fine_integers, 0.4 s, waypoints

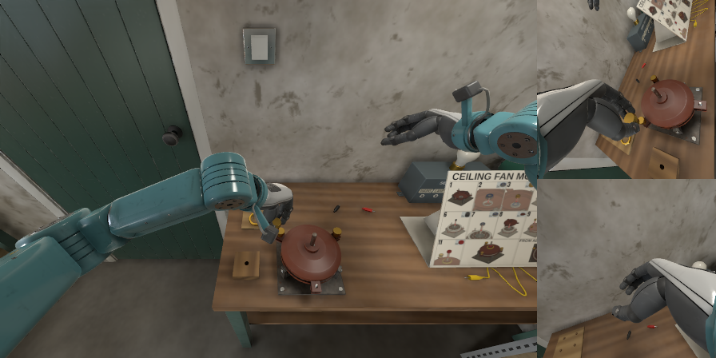R 553 -284 380, 44 63 -64, 82 -58 0, 34, tips 15 22 124, 24 72 126, 7 71 125. L 420 -19 230, -1 0 -100, -77 64 0, 17, tips 16 -29 124, 24 -61 126, 6 -62 125. Base. Head 0 43. Camera 137 0 631, 73 0 -68, 0 -100 0
55283,-28353,37994,-22544,-11679,-10501,3430,1481,2206,12449,2412,7155,12577,657,7119,12508,42019,-1873,23006,13230,-28415,6,1685,1611,-2940,12441,2421,-6098,12568,592,-6151,12526,0,0,0,-15,7496

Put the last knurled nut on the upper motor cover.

55196,-28381,37950,-22519,-11813,-10459,3431,1499,2213,12451,2406,7186,12595,654,7053,12526,36861,-7825,17262,13212,-28438,19,280,1612,-4639,11941,2208,-5003,12181,613,-5609,12228,-6,-21,-1,-27,7482
